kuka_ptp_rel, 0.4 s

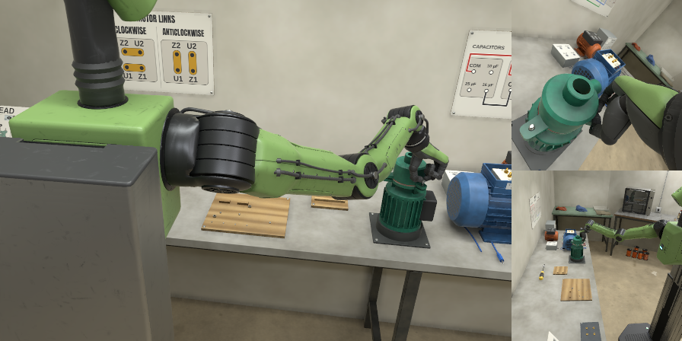R joints 51 40 46 -75 42, 589 -619 185, 0 0 -100, 36 -93 0, 0, tips 17 35 107, 19 55 108, 6 45 63, -10 43 56. Torso joints 768. Base. Camera -530 -286 767, 88 10 -46, 12 -99 2

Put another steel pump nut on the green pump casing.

PTP_REL {A1 0.04, A2 -0.13, A3 -0.64, A4 0.60, A5 0.03}
GRIP(0.0)
SET_thumb({thumb_x 1.2, thumb_y -0.4, thumb_z 0.3})
